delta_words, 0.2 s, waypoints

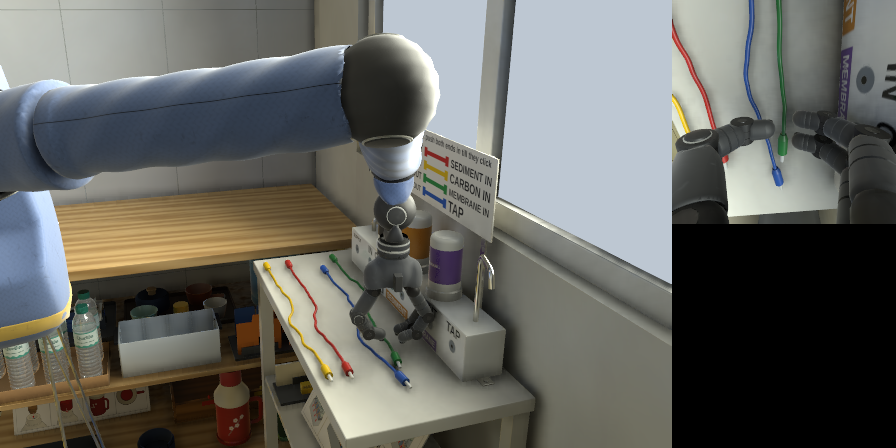R 107 612 1071, 0 100 1, 99 0 14, 20, tips 0 -22 159, 15 19 160, -15 21 160. Base. Camera 641, 0 33 94, 100 0 0

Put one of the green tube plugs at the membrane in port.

R right 1 down 16 tipleft 1 open 1t500500499i500501500m500500499 B500500500
